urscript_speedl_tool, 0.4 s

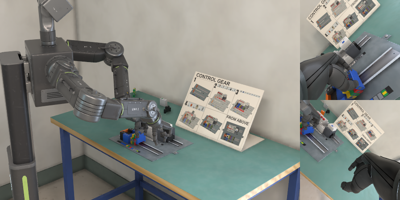R 39 823 1701, 0 100 1, 70 0 71, 21, tips 12 16 104, 12 62 105, 5 37 62, -9 34 56, -18 33 50. L -46 917 1965, -1 100 1, -74 0 -67, 16, tips 13 -19 105, 12 -58 105, 5 -38 53, -8 -35 47, -18 -35 43. Base. Camera 973, 0 35 94, 100 1 0

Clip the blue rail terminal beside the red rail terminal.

speedl(in_tool([0.000, 0.000, 0.000, 0.00, 0.00, 0.00]), a=5) # right
rq_move(189) # right
set_thumb([0.000, 0.000, 0.000]) # right
set_index([0.000, 0.000, 0.000]) # right
set_middle([0.000, 0.000, 0.000]) # right
set_ring([0.000, 0.000, 0.000]) # right
set_little([0.000, 0.000, 0.000]) # right
speedl(in_tool([-0.001, 0.000, 0.039, 0.00, 0.00, 0.00]), a=5) # left
rq_move(251) # left
set_thumb([0.000, 0.000, 0.000]) # left
set_index([0.000, 0.000, 0.000]) # left
set_middle([0.000, 0.000, 0.000]) # left
set_ring([0.000, 0.000, 0.000]) # left
set_little([0.000, 0.000, 0.000]) # left
set_base([0.000, 0.000, 0.000])
